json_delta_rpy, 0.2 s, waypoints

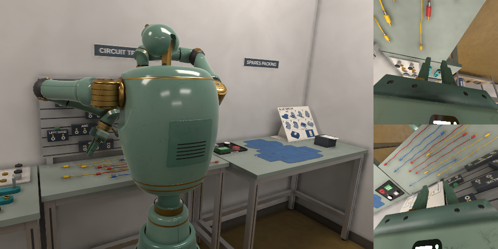R 430 -53 397, 8 -9 -99, 32 95 -7, 38. L 316 259 137, 0 50 -86, -100 0 0, 26. Base. Camera -887 467 523, 84 -51 -20, -51 -86 5

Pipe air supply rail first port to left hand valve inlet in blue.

{"right": {"position": {"x": 8.6, "y": -17.9, "z": -42.6}, "rotation": {"roll": -2.4, "pitch": -2.3, "yaw": -9.0}, "grip": 0.24}, "left": {"position": {"x": 0.6, "y": -0.9, "z": -9.4}, "rotation": {"roll": 0.0, "pitch": -0.1, "yaw": -0.1}}, "base": {"forward": 0.2, "left": 0.2, "turn_left": 0.0}}
